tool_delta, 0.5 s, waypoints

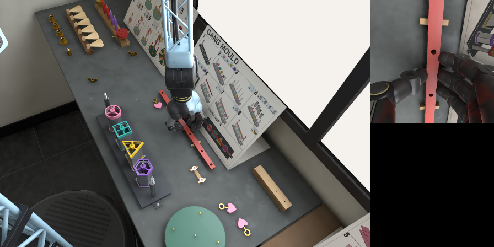R 48 878 609, 10 99 6, 86 -11 50, 13, tips 0 -19 175, 30 17 177, 0 17 178, -30 17 178. Camera 905, 5 82 57, 100 -6 0

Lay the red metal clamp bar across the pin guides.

R500502481500500500487t500517493i500491497m500489497r500491497
